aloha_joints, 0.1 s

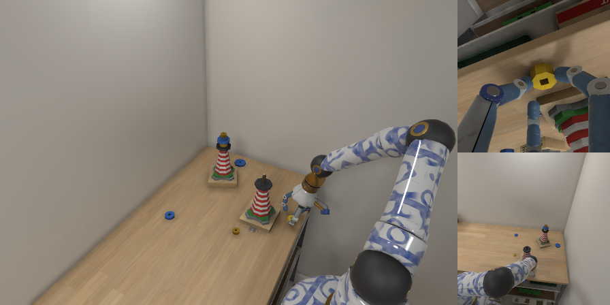R joints 90 52 52 115 -53 32 -58, 395 -291 25, 24 7 -97, 58 79 20, 37, tips 0 -9 148, 31 19 147, -29 17 147. Torso joints 532. Base. Camera 59 491 843, 53 -64 -56, -76 -65 2
[1.564, 0.907, 0.914, 2.015, -0.925, 0.558, -1.017, 0.26, 0.000, -0.009, 0.148, 0.031, 0.019, 0.147, -0.029, 0.017, 0.147, 0.532, 0.000, 0.000, 0.000]

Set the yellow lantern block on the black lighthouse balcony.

[1.564, 0.906, 0.915, 2.015, -0.925, 0.558, -1.017, 0.16, 0.000, -0.007, 0.147, 0.024, 0.013, 0.145, -0.029, 0.017, 0.147, 0.532, 0.000, 0.000, 0.000]
